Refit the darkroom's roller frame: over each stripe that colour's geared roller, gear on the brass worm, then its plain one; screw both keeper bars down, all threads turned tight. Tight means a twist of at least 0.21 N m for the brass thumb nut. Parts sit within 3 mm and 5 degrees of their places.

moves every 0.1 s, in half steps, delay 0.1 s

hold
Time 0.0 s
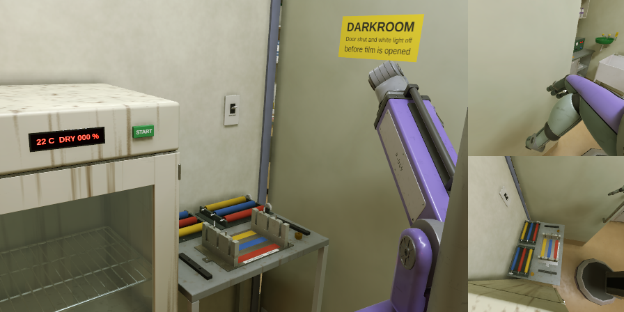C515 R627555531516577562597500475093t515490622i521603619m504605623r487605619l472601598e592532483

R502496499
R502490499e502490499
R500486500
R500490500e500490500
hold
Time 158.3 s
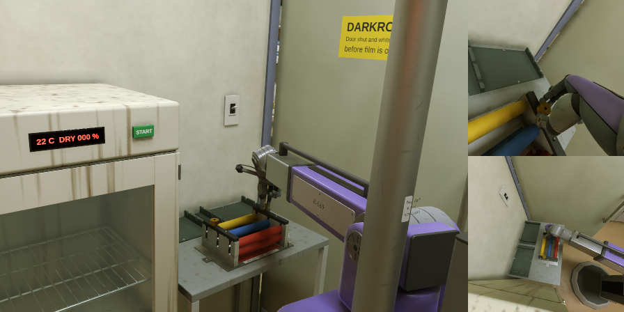C515 R531639583499600499543502590019t515530621i524564623m506565622r492529564l483531556e533587532

R504496499500612497500i498492498
R504496499498612497500t502515495
R503496498498612497500
R505496497498614497500
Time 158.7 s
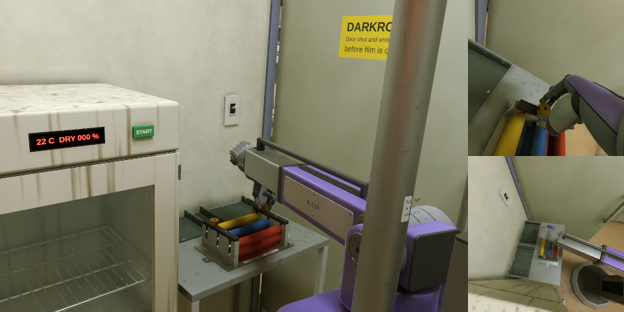C515 R531639583499600500594501535020t515529622i524564623m506565622r492529564l483531556e518587544

R505496497499614498500
R505496497497606500500
R503496498497570500500t501517494i498491498
R503496498497532500500
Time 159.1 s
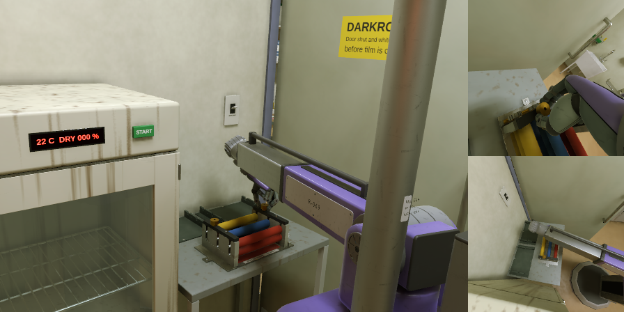C515 R531639583500600500593500463020t516529622i524564623m506564622r492529564l483531556e513587563

hold
hold
R502498499500500500500
hold
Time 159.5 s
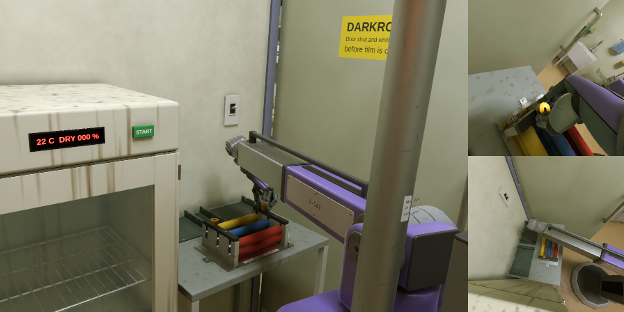C515 R531639583500600499590500457020t515529622i523564623m506564622r492529564l483531556e513588568

Rt501516495i499492498m500495499
hold
R502498499500500500500
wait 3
Rt501515495
R503498498500496500500t501507498i499496499m500498499
R502496496501490502500t500499500i500501500m500501500r500500501
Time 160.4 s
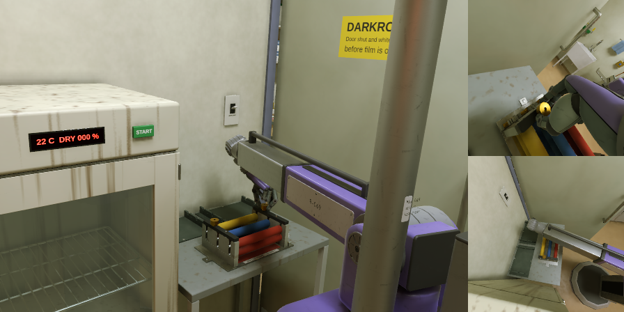C515 R531639583500600499590499456020t515529622i524564623m506564623r492529564l483531556e513588568

R502496496500472503500r500500501
R503498498501452502500i500501500m500501500r500500499
R502498499500424500500t499500500i500501500m500501500r500500499
R500500500500400500500t500499500i500502500m500502500
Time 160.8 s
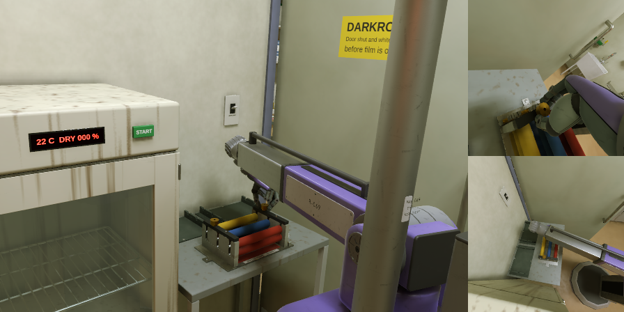C515 R531639583499600499598500478024t515527622i524565623m506566623r492529564l483531557e513587563

R500498497501388502500t499496499i500504500m500504500
R500498497503386500500
R500498497503386500500t500498500m500503500r500500501l500500501
R500498500501386502500i500502500r499501507l500499505
